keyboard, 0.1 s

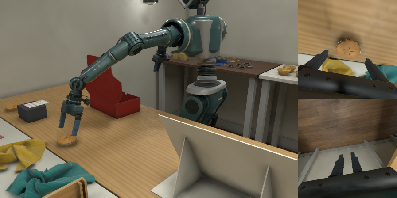R 52 446 1979, -24 95 19, -64 0 -77, 22. L -367 519 1106, -24 94 -25, 69 -1 -72, 109. Base. Camera 586, 0 32 95, 100 1 0

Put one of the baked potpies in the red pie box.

L> a2 f8 s2
